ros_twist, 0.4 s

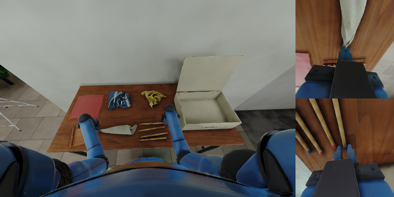R 459 -176 35, 0 0 -100, 100 2 0, 20. L 410 414 27, 0 0 -100, -100 3 0, 3. Base. Camera 104 -3 874, 60 -3 -80, -4 -100 0

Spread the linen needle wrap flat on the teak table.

right_twist: {linear: {x: -0.001, y: 0.008, z: 0.018}, angular: {x: 0.00, y: 0.00, z: 0.00}}
right_gripper: {position: 0.023}
left_twist: {linear: {x: 0.000, y: 0.000, z: 0.000}, angular: {x: 0.00, y: 0.00, z: 0.00}}
left_gripper: {position: 0.000}
cmd_vel: {linear: {x: 0.000, y: 0.000}, angular: {z: 0.000}}
